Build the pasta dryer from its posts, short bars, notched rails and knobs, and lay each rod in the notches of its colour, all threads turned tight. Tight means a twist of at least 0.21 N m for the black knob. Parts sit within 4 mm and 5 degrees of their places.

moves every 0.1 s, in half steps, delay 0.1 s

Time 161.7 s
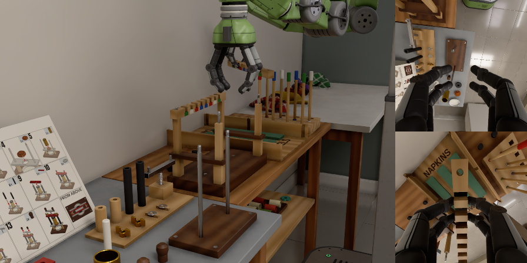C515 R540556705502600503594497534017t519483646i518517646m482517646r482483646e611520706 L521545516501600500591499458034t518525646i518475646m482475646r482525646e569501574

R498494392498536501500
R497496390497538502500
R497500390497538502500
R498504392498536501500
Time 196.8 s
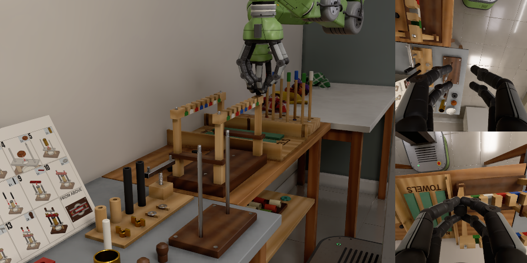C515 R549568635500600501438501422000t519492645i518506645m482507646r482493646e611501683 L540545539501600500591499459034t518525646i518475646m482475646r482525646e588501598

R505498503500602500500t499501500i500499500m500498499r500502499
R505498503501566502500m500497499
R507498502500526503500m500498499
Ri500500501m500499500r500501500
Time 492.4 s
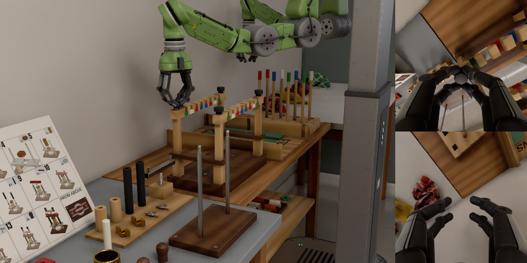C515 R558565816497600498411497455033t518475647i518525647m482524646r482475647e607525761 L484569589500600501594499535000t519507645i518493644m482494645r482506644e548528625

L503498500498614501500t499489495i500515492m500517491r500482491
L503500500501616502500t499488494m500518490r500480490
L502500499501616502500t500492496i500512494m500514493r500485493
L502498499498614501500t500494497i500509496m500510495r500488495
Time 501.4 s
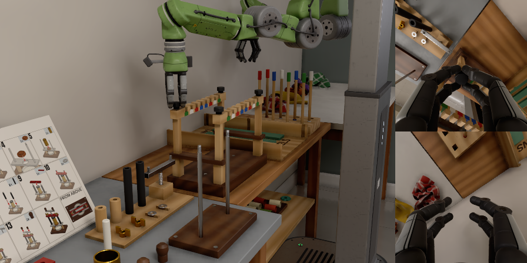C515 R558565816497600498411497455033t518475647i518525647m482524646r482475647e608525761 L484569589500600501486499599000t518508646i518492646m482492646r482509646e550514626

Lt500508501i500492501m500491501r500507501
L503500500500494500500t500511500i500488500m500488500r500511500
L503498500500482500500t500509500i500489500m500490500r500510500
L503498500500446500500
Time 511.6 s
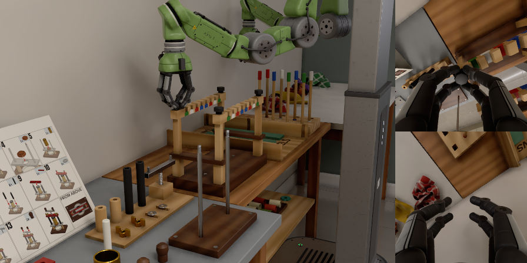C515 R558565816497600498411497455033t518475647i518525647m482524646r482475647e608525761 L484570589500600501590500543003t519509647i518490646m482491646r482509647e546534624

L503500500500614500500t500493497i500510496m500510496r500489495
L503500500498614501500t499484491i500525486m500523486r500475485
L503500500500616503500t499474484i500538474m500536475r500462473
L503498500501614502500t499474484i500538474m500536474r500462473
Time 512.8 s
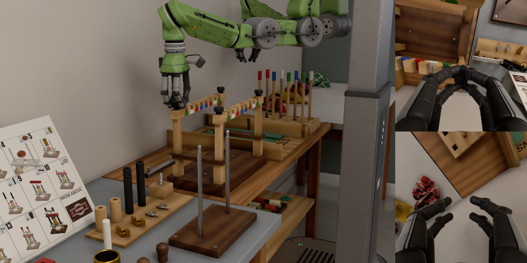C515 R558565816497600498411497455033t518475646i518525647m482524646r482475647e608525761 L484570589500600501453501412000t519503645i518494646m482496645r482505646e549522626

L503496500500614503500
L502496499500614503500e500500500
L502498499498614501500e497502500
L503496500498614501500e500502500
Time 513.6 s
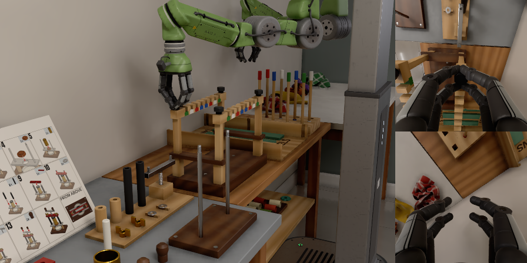C515 R558565816497600498411497455033t518475646i518525647m482524646r482475647e607525761 L484570589500600501416500555000t519503645i518494646m482496645r482505646e550521626

L503498500500526500500
hold
hold
L502498499500544500500e500500500
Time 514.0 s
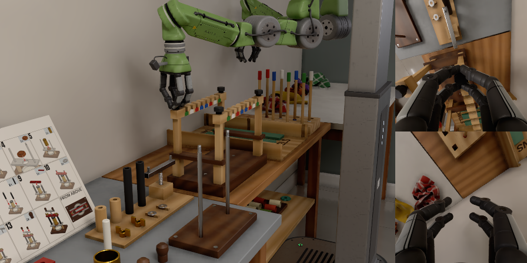C515 R558565816497600498411497455033t518475647i518525647m482524646r482475647e607525761 L484570589500600501429499571000t519503645i518494646m482496645r482505646e550521626

L503498500500582503500
L503496500501564502500
L504496499500524500500
hold
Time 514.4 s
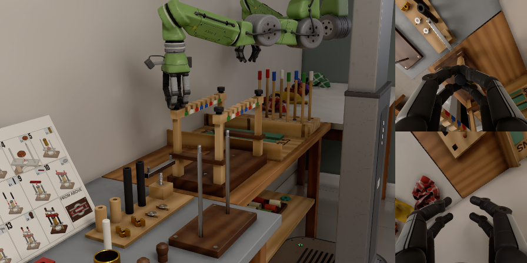C515 R558565816497600498411497455033t518475646i518525647m482524646r482475647e607525761 L484570589500600501462499592000t519503645i518493646m482496645r482506646e550520626

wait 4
L503494500
hold
hold
Lt499477485i500536475m500534476r500463474
Lt499485491i500526484m500524485r500473483
L503496500500498500500t499503498i500505495m500502496r500496495
L503496500500494500500t499516501i500488500m500486501r500513500
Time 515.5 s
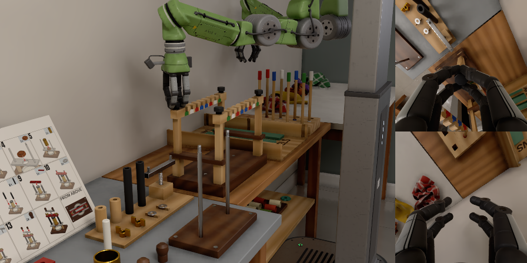C515 R558565816497600498411497455033t518475647i518525647m482524646r482475647e607525761 L484570589500600501462499592000t519503645i518493646m482496645r482506646e550520626

L503496500500482500500t499516502i500486501m500484502r500514501
L503496500500466500500t499515503i500486503m500484503r500513502
L503500500500436500500t500506501i500493501m500492501r500507501
L503498500500408500500t500499500i500500501m500499500r500499500
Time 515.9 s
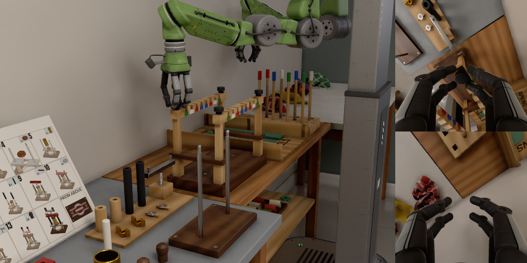C515 R558565816497600498411497455033t518475646i518525647m482524646r482475647e607525761 L484569589500600501450499586022t518520647i518482646m482482646r482519647e550520626

L501498502502396499500i500502500m500502500
L501498502502394499500t500497500i500503500
L503498500499392498500t500497499i500505499m500504499r500496499
L503498500499400498500t500490496i500514495m500513495r500487495
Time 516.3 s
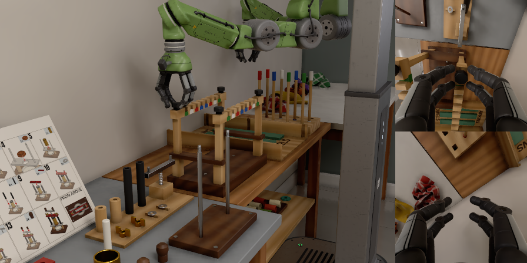C515 R558565816497600498411497455033t518475647i518525647m482524646r482475647e607525762 L484569589500600501405500533022t518519647i518481647m482481647r482518647e549524625

L503498500500438500500t500495500i500505500m500504500r500496500
Li500502501m500502501r500498501
Lt500500502i500500502m500500502r500500502
L503498500500512500500t500497501i500503501m500503501r500497501
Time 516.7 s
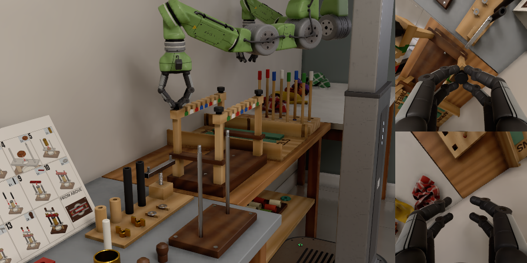C515 R558565816497600498411497455033t518475647i518525647m482524646r482475647e607525762 L484569589500600501401500485008t518513646i518489646m482487646r482512646e548527625

L502498499500548500500t500495500i500504500r500496500
L503498500500586500500t500495500i500505500m500504500r500495500
L503498500501604502500t500495500i500505500m500505500r500499500
L503498500501606502500t500496498i500506497m500506497r500493497
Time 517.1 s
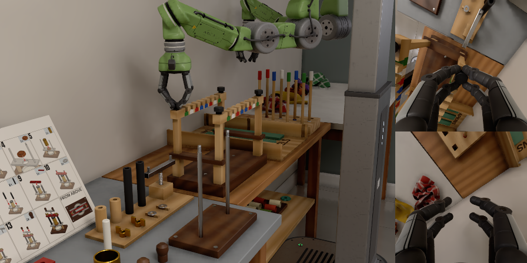C515 R558565816497600498411497455033t518475647i518525647m482524646r482475647e607525762 L484569589500600501402500518001t518508647i518492647m482490647r482510647e549525625

L503498500500606503500t500485492i500522488m500521489r500477488
L503498500500600503500t500477486i500535477m500532479r500464478
L501498502498564501500t499475484i500538473m500533477r500462474
L503498500500524500500
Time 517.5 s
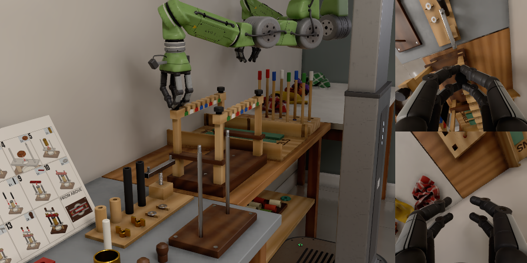C515 R558565816497600498411497455033t518475646i518525647m482524646r482475647e607525762 L484569589500600501441499581000t519503645i518493646m482497644r482507646e550521626

L503498500500504500500t499477485
hold
hold
hold
L503496500500546500500
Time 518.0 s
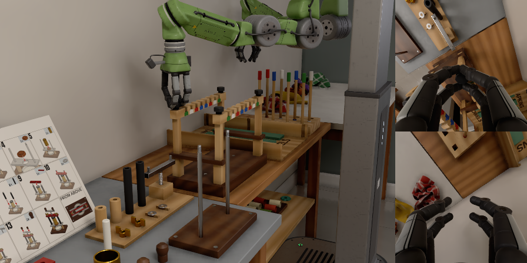C515 R558565816497600498411497455033t518475646i518525647m482524646r482475647e607525762 L484569589500600501450499587000t520503645i518493646m482498644r482507646e550520626

L503496500501582502500
L502498503501564502500
hold
Lt499480488i500535477m500528481r500466478
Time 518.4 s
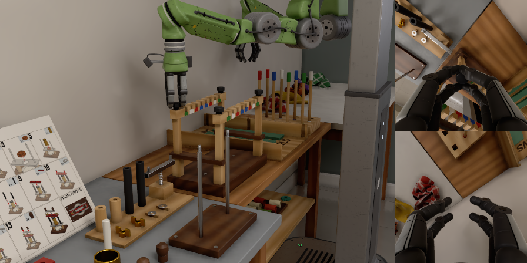C515 R558565816497600498411497455033t518475647i518525647m482524646r482475647e607525762 L484569589500600501486499599000t520502644i518493646m482498644r482507646e550518626

L504498502500500500500t498478486i500538473m500531478r500463474
Lt498479486i500538474m500530479r500463475
Lt499488492i500527483m500520487r500474484
L504498502500498500500t499507499i500503495m500497498r500498496
L504498502500490500500t499521502i500485500m500480502r500515500
L502498503500480500500t499521503i500483501m500479503r500517501
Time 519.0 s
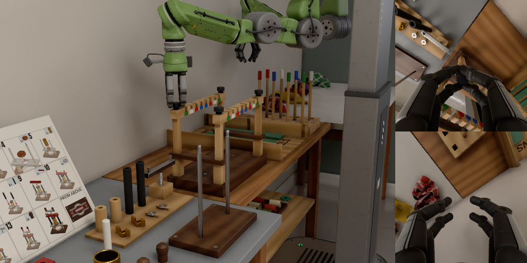C515 R558565816497600498411497455033t518475647i518525647m482524646r482475647e607525761 L484569589500600501487499599000t520505643i518493645m482495643r482508645e550518626

L505498503500470500500t499518503i500484502r500517502
L507498502500464500500t499506501i500492501r500508501
L510500503500462500500t500501500
L511500504500462500500
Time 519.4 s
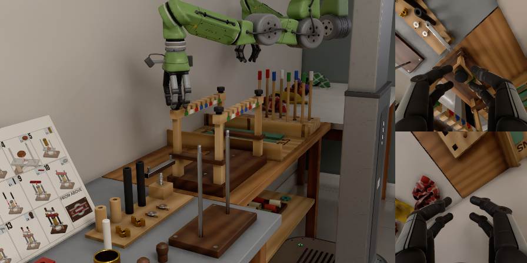C515 R558565816497600498411497455033t518475647i518525647m482524646r482475647e607525762 L484569589500600501468499595033t518525647i518476646m482477646r482524646e550519626

L512500508500462500500
L513500510500462500500
L513500513502462499500
L510500513502464499500
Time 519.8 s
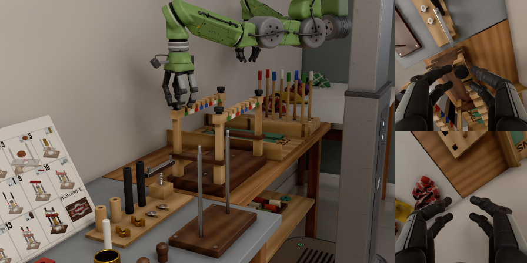C515 R558565816497600498411497455033t518475647i518525647m482524646r482475647e607525762 L486569591500600501440499580033t519525647i518476647m482476646r482525646e552522628

L505500509499474498500
L502498503500484500500
L501498502500492500500
hold
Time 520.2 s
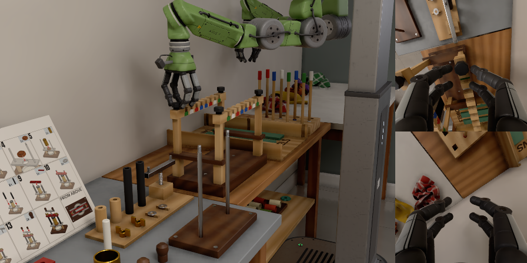C515 R558565816497600498411497455033t518475646i518525647m482524646r482475647e607525762 L487569593500600501427499569033t519525647i518476647m482476646r482525646e553523628

hold
hold
L502498499
L500498497t500497500i500503500m500502500r500498500
Lt500495500i500505500m500505500r500495500
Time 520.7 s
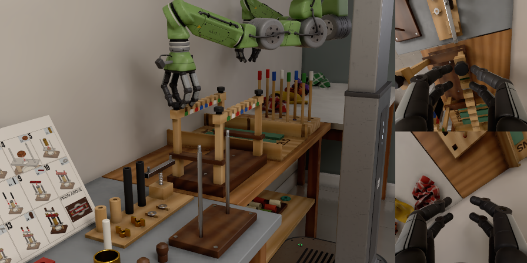C515 R558565816497600498411497455033t518475646i518525647m482524646r482475647e607525762 L487569592500600501427499569033t519524647i518476647m482476646r482525646e553523628

Lt500495500i500505500e492516496
Lt500495500i500505500m500505500r500495500
Lt499500500i500501500m500505500r500495500
Lt500501500m500505500r500495500
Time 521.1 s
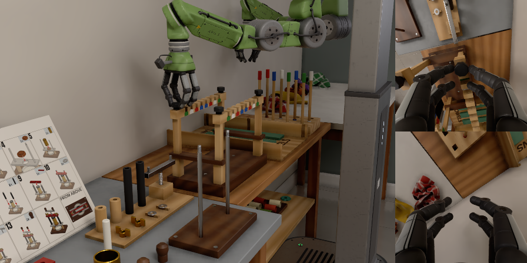C515 R558565816497600498411497455033t518475646i518525647m482524646r482475647e607525762 L487569592500600501427500569025t519520647i518480647m482482646r482519646e552524628

Lm500505500r500495500
Lm500505500r500495500
Lm500505500r500495500
Lm500505500r500495500
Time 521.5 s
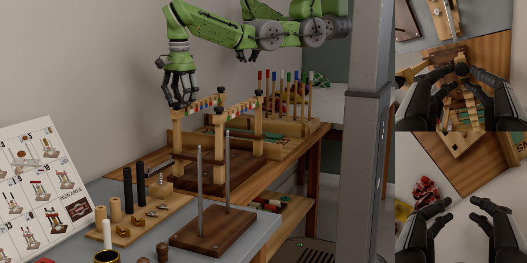C515 R558565816497600498411497455033t518475647i518525647m482524646r482475647e607525762 L487569592500600501427500569026t519521647i518480647m482487647r482513647e552524628

Lm500505500r500495500
Lm500505500r500495500
Lm500505500r500495500
Lt500494498i500508497m500507497r500493497
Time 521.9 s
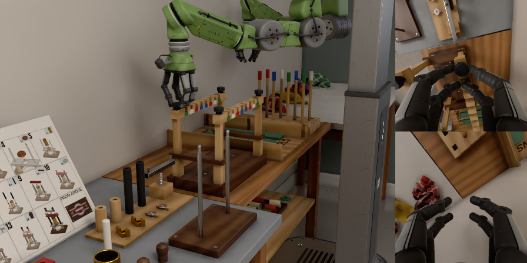C515 R558565816497600498411497455033t518475646i518525647m482524646r482475647e607525762 L487569592500600501427500569026t519521647i518480647m482493647r482508647e552524628

Lt500482493i500525489m500522487r500478487
Lt500472487i500538479m500535475r500465475
Lt500469484i500542475m500538471r500462471
L502498499500504500500
L503498498500510500500i500542475m500537471
L506498498500520500500
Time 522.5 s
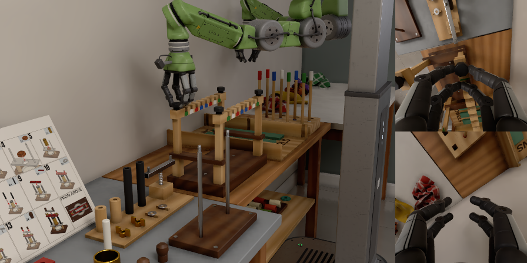C515 R558565816497600498411497455033t518475647i518525647m482524646r482475647e607525762 L487570592500600501428500569020t519518646i518482646m482496645r482505645e552524628

L506498498501528502500t500473486i500539478m500535475r500465475
L505498496501532502500t499472485i500540476m500536473r500464473
L506498495498534501500t499470484i500542475m500537471r500463472
L506498495498534501500
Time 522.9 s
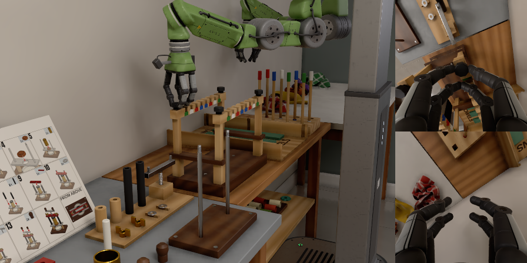C515 R558565816497600498411497455033t518475647i518525647m482524646r482475647e607525762 L487570592500600502441499581020t520518646i518482646m482496645r482505645e553523628

L505498496500528500500
L503498498500518500500
hold
hold
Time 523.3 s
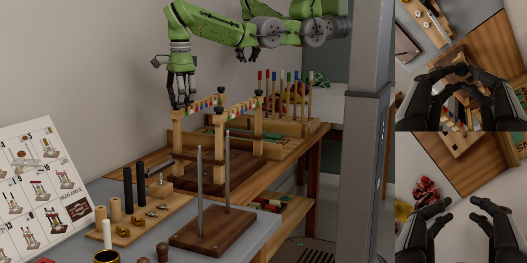C515 R558565816497600498411497455033t518475646i518525647m482524646r482475647e607525762 L488570591500600501458499591020t520518646i518482646m482496645r482505645e553522628

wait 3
L502500499
hold
hold
L502500496500518500500
L502500493500534500500
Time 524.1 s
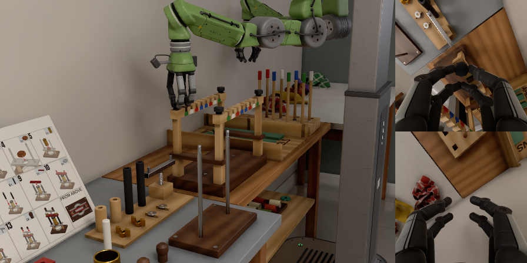C515 R558565816497600498411496455033t518475646i518525647m482524646r482475647e607525762 L488570591500600501459499591020t520518646i518482646m482496645r482505645e553522628

L504498492500540500500i501542475
L502500493501538502500i501541475
L502500493501532502500t498470484i501541475
L503498495500524500500i502541475
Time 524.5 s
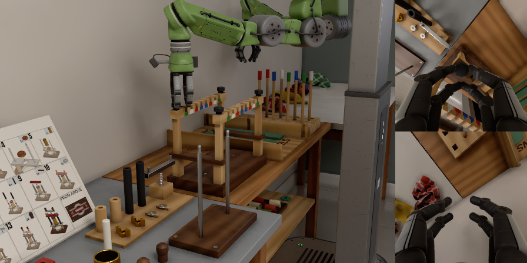C515 R558565816497600498411497455033t518475647i518525647m482524646r482475647e607525762 L488570590500600501485499599020t520518646i518482646m482496645r482505645e553520627

L503498498500514500500i502541475
Li502541475
L503500500i502541475
Li502541475
Lt499477489i502533483m500530480r500470480
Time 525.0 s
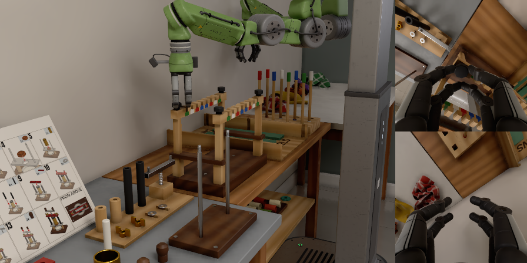C515 R558565816497600498411497455033t518475646i518525647m482524646r482475647e607525761 L488570589500600501493499600020t519518646i518482646m482496645r482505645e553520627

Lt500492497i501512496m500511495r500489495
L503500500500500500500t500501500i500500501m500499500r500501500
L502500503500490500500t500501500i500499500
L504500505500480500500t500501500i500499500m500499500r500501500
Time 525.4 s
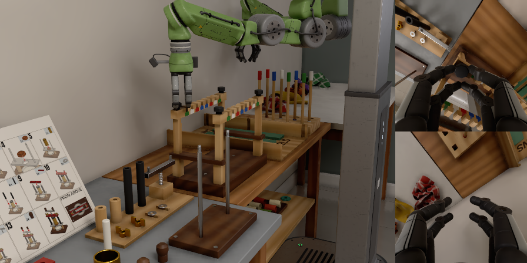C515 R558565816497600498411497455033t518475646i518525647m482524646r482475647e607525761 L488570589500600501492499600023t519520646i518481646m482494646r482507646e553520627

L502500506500470500500t500502499i500498499m500499499r500501499
L502498506500464500500t500506500i500495500m500493500r500507500
L499498506500460500500t499509500i500492500m500485500r500515500
L499498506500460500500t499506501i500495501m500484501r500515501
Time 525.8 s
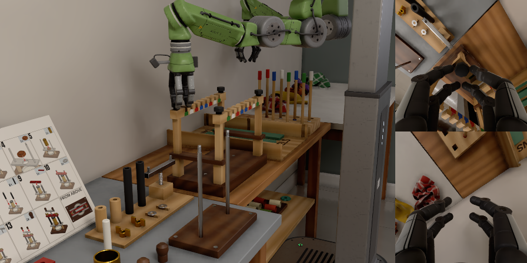C515 R558565816497600498411497455033t518475646i518525647m482524646r482475647e607525762 L488570590500600501469499595031t519524646i518477646m482490646r482511646e553521628

L499498506500460500500t500501501i500499501
L499498506500460500500t500497500i500502500
L499498506500460500500t500496500
L498496504500462500500
